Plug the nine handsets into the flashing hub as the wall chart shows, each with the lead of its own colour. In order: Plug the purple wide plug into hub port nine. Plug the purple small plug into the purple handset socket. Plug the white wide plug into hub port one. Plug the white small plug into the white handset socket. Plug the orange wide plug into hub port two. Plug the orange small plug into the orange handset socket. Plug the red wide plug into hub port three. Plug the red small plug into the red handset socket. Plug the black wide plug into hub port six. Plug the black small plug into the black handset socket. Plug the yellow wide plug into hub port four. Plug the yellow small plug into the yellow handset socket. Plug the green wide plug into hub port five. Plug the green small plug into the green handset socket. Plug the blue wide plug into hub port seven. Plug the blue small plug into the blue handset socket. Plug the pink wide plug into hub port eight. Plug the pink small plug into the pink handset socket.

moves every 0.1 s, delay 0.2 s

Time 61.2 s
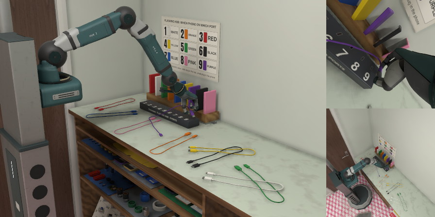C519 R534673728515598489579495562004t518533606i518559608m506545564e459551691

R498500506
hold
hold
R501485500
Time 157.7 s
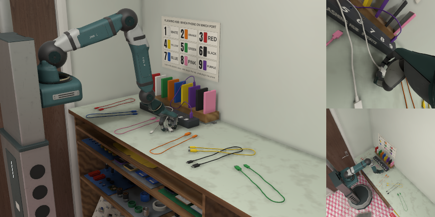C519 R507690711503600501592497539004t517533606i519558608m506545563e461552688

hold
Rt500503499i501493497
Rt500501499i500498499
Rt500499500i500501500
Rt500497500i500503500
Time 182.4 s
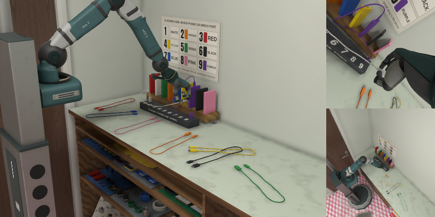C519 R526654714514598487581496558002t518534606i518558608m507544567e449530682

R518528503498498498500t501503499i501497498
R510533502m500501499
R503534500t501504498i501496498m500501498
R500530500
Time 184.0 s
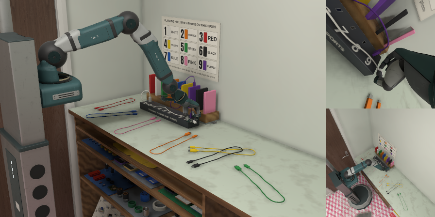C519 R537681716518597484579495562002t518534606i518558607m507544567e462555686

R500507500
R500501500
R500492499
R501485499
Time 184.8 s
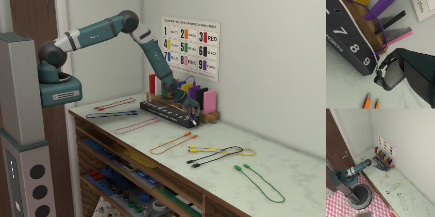C519 R537677716519597484579495562000t518535606i519557607m507544568e462554686

hold
hold
R500493500
R500484500
R500474500i500498499m500500499
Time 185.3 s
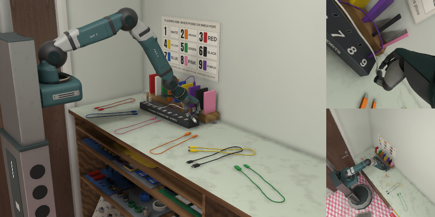C519 R537675716518597484579495562000t518535606i519557607m507544568e461551685

R499467499t500502499
R494459498501501500500i500498500m500500498
R488455497502503501500t500503500i500498500
R472464494505506504500t499503501i500497501m499500507
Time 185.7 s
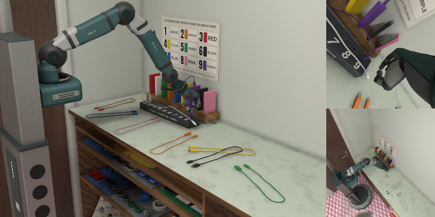C519 R537665715518597484579495562000t518536605i519556606m507544567e458544684

R458479490507509506500i500497501
R452497488508511506500t499503501i500497501
R453513489508511506500t500503500
R467520493506508505500t500504501m500500501
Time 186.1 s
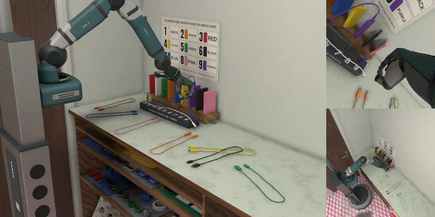C519 R525651713513599489584494554000t517539606i519553607m506543572e448528681

R486513497t501501499i501497498
Rt501501499m500500498
Rt501501498i501496498m500500497
R501500500
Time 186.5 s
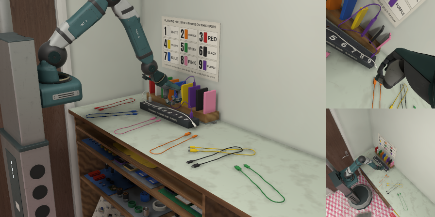C519 R511656710507600497590495544000t517541607i519553608m506543574e446526680

R511506502496497503500t500500499i500500499
R525514504492494506500t500494500i499507500m500500502
R534520505489491509500t500490501i498513500
R537521506489490510500t500490501i498512500
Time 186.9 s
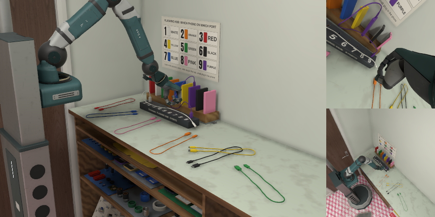C519 R514658710504600493588500547000t518540606i520552607m506543571e449530681

R537520506489490510500t500493502m500500502
R535520506490490509500t500497500
R528521506493491507500
R519521507496494504500
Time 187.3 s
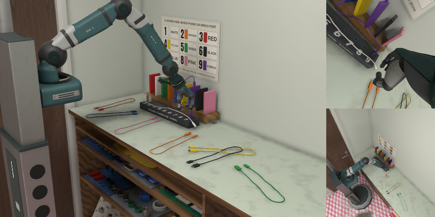C519 R527666712493597478581519556008t518530607i518564607m506543573e457541684

R512520508498496502500
R507518508
R503512505
hold
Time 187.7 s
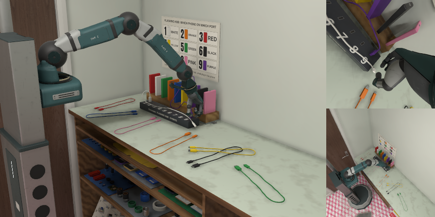C519 R536675715487594470573530562010t518529607i518565607m506543574e463557686

hold
hold
hold
R500503499
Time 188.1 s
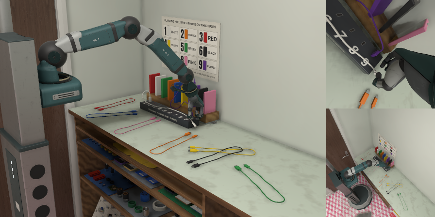C519 R537678716487594470572530562010t518529606i518565607m506543574e464560687

R500506498
R500508498
R499508498
R499508497
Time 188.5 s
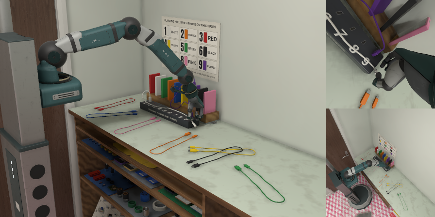C519 R537680715488594470572530562010t518529606i518565607m506543574e464562687

R499507497
R500507498
R500507498500501500500
hold
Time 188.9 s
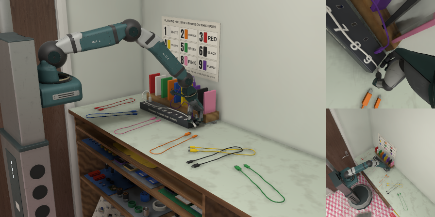C519 R537683714488594469572530562010t518529606i518565607m506543574e465563687

R499502499
Rt500505500i501495500
hold
hold
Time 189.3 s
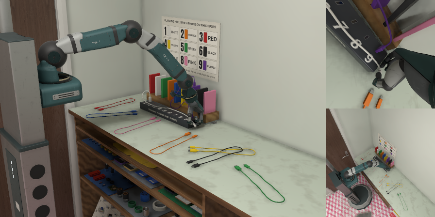C519 R537684714487594470573530562009t518530607i518564607m506543574e465565686

Ri500495500
Rt500498499i500499499
Rt500500498i500498498m500500498
Rt500501498m500500497
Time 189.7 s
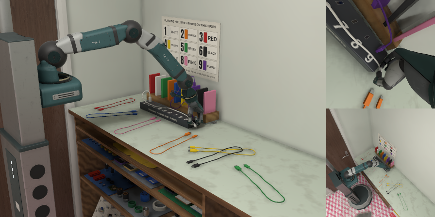C519 R537684714487594470573530562003t518533607i518560608m506543574e465565686

Rt500503499i500497499m500500497
Rm500500497
Rm500500497
Ri500497499m500500497
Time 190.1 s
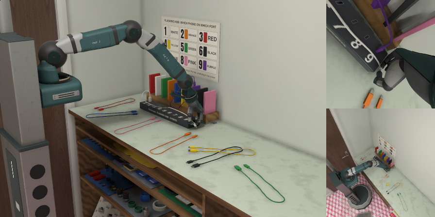C519 R537684714487594470573530562003t517533606i518559607m506543571e465564686

Rt501503499m500500497
Rm500500497
Rm500500497
Rm500501498
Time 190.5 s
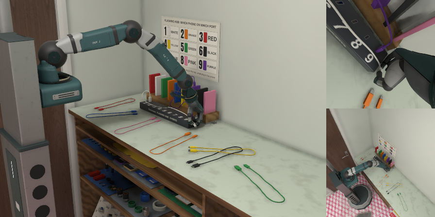C519 R537684714487594470573530562002t518534606i518558607m506543568e465564686

R500499500t500503499i501496499
R500493499503505497500t500507497i501492497
R500485497507510493500t501512494i503488494m500501499
R499478496509513491500
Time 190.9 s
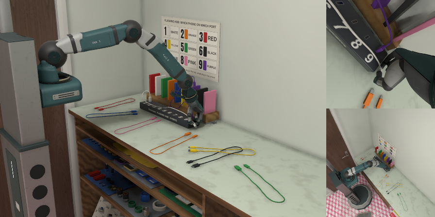C519 R537684714488595470574529561002t518534606i518558607m506544565e465564686

R499474496509512492500t501513494i502488493m500501498
R500465497507509495500i497488493
R500456499504505497500
R498451504t504511495
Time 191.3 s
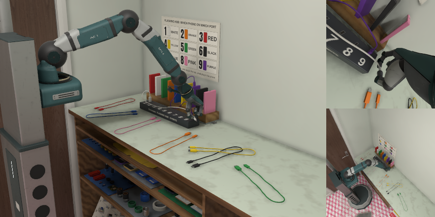C519 R537672713495599485586511549000t516536605i527555607m506545563e461550684

R496450510501500500500i496488491
R493454519501499500500
R490458527502498500500
R489460533503498500500
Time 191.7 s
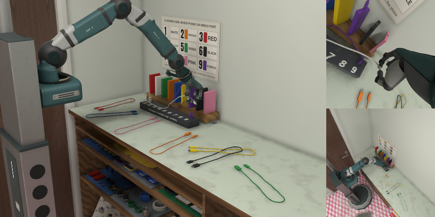C519 R535651717497599488587508549000t517536605i521557608m506545563e453536683

R487462536503498500500t503511495i501488493
R487464538503498500500
R487465538504498500500
R486469541504498500500i499487492
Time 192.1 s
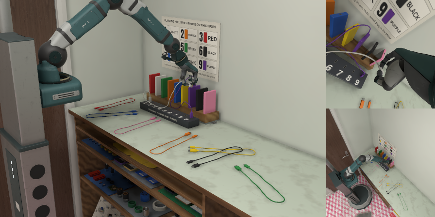C519 R531636730498600492586506551000t518536606i521557608m506545563e447529685

R484476544504498501500
R483485548505498501500
R482493550505498501500
R482498551505497501500
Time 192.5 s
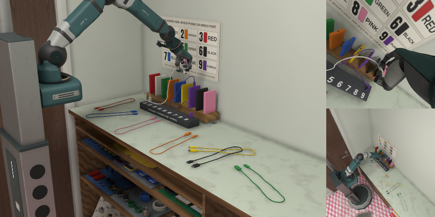C519 R524624748497600498584503554000t518536606i521557608m506545563e440525689

R482500551505497500500
R481501551506498501500
R481500551506498501500
R482500551505498501500
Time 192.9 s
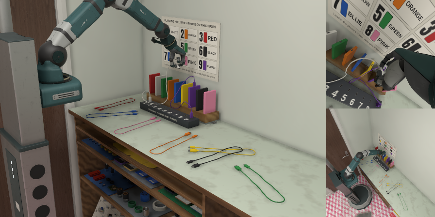C519 R517624769496600505582500557001t518535606i520557608m506545563e438528697

R482500550505498501500
R481500550506499502500
R481500550506499502500
R482500550505499502500
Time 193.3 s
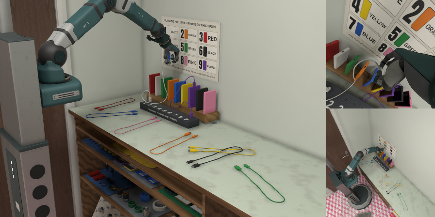C519 R509624791494599512580498560001t518535606i520557608m506545563e436534706

R483502550505499502500
R483511547505499502500
R484521541505500502500
R489531528504500501500
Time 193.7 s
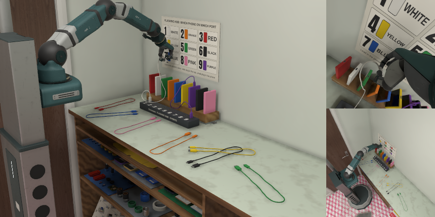C519 R501624813490598519580497560001t518535606i520556608m506545563e435544716

R495537516503500500500t503512494i501488492
R498535508
R498528504
R498516502
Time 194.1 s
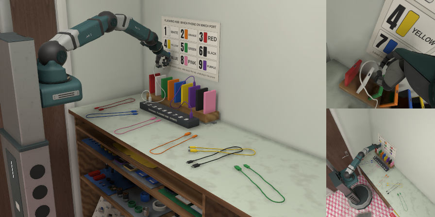C519 R498638824488597523580495560001t519535606i520557608m506545563e435558723

hold
hold
hold
hold
hold
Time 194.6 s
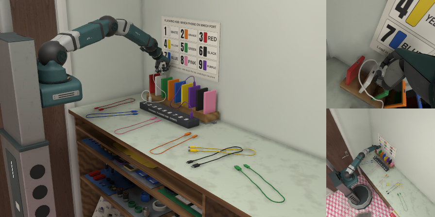C519 R497643824488597523579495561001t520535606i519556607m506545563e435563725

R494502508501500501500
R488504517502500502500
R486506520503500502500
R487507518
R491510512502500501500
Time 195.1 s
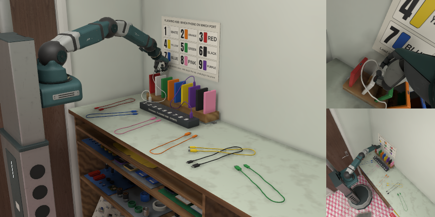C519 R494645829487596525580495560001t520535606i519556607m506545563e433568727

R496512506
R500509500
R503505495
R505501493499500499500
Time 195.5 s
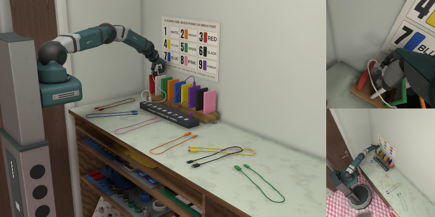C519 R491648833486595527580495560001t520535606i519556607m506545563e433573728

R505499493
R504497494
R504494494499500500500
R505493494
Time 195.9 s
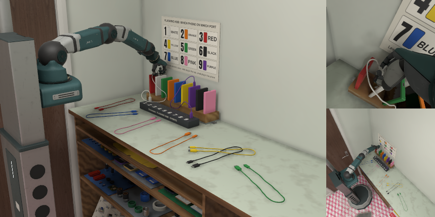C519 R492649831487596526580495560001t520535606i519556607m506545563e433571728

R505492494
R503491496t500511495
R503489497
R505490495500500500500
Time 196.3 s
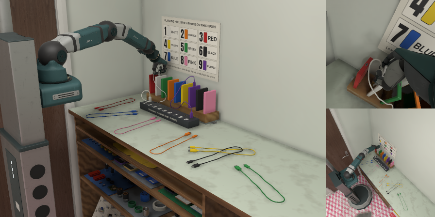C519 R493647830487596525579495561001t520535606i519557608m506545563e433569727

R508493490499500499500
R508496489498500499500t501510496i502490493
R509498489
R506500492499500499500i502489493
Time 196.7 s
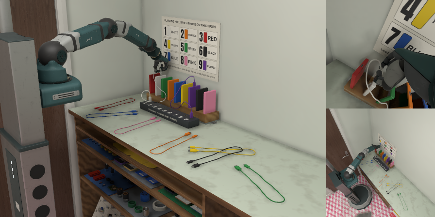C519 R496644827488596525580495560001t519535606i519556607m506545563e435564725

Rt501511495
hold
hold
Ri501488492
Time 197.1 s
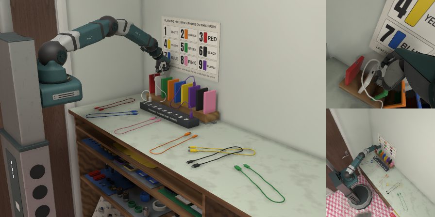C519 R497643824489597524580495560001t519535606i520556607m506545563e435563724

R498500503t502512494
R493502509501500501500
R490503513502500501500
R490503513502500501500
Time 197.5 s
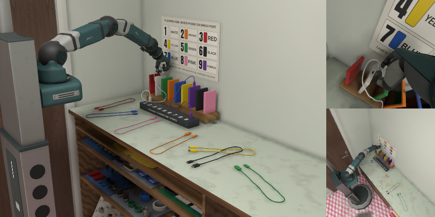C519 R497643825488596524579495561001t519535606i519556607m506545563e435564725

R493503510501500501500
R496505505
R498506501
R500504499
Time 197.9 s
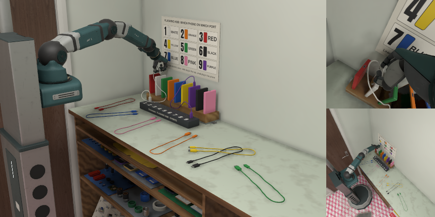C519 R493645830487596526579495560001t519535606i519556607m506545563e433568727

R502503498
R503502497
R503501496
R503500495i503489494
